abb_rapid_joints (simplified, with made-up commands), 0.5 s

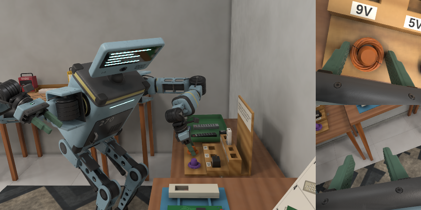R joints 130 131 -57 133 129 -63 -18, 336 -449 319, 73 32 -60, 40 -92 1, 50. L joints 132 31 -107 118 63 -89 -56, 523 157 26, 35 24 -91, 57 -82 0, 62. Torso joints 190. Base. Camera 1185 -878 643, -62 73 -29, 77 63 -5
T_ROB_R: MoveAbsJ [130.1,131.0,-57.0,132.7,128.8,-62.8,-17.8], v10, fine, tool0;
T_ROB_R: g_MoveTo 50.1;
T_ROB_L: MoveAbsJ [132.0,31.5,-106.8,117.8,63.1,-88.9,-55.6], v10, fine, tool0;
T_ROB_L: g_MoveTo 62.3;
Set_torso [190.3];
Set_base [0.0,0.0,0.0];

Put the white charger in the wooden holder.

T_ROB_R: MoveAbsJ [130.1,131.1,-57.5,132.8,128.6,-62.6,-17.9], v10, fine, tool0;
T_ROB_L: MoveAbsJ [133.5,31.5,-106.3,119.2,64.9,-89.8,-55.0], v40, fine, tool0;
Set_torso [192.0];
Set_base [0.0,0.1,0.0];
